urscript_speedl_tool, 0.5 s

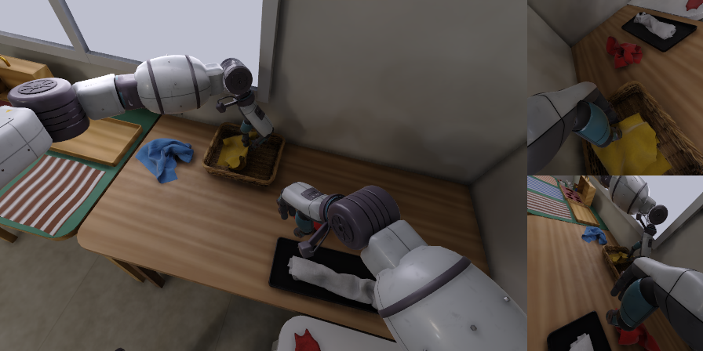R 113 585 277, 0 100 -1, -44 1 90, 31, tips 21 32 153, 30 84 155, 6 84 155. L 0 679 613, -23 97 7, -94 -24 26, 0, tips 21 -46 153, 31 -63 155, 6 -60 154. Base. Camera 777, 6 81 58, 100 -7 0

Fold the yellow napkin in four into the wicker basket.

speedl(in_tool([0.000, 0.000, 0.000, 0.00, 0.00, 0.00]), a=5) # right
rq_move(188) # right
set_thumb([0.000, 0.000, 0.000]) # right
set_index([0.000, 0.000, 0.000]) # right
set_middle([0.000, 0.000, 0.000]) # right
speedl(in_tool([-0.001, -0.021, 0.014, -0.08, 0.00, 0.00]), a=5) # left
rq_move(255) # left
set_thumb([0.000, 0.000, 0.000]) # left
set_index([0.000, 0.000, 0.000]) # left
set_middle([0.000, 0.000, 0.000]) # left
set_base([0.000, 0.000, 0.000])
